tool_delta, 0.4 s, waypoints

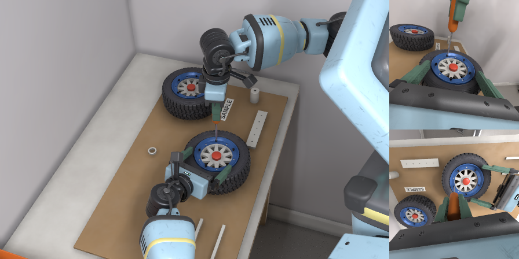R 25 884 871, 0 100 -1, -15 -1 -99, 22. L -3 980 786, 52 27 81, 84 0 -54, 110. Base. Camera 1078, -3 74 68, 100 4 0

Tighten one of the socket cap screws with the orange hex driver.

R498500505500499609478 L495501502499499499500 B500500500
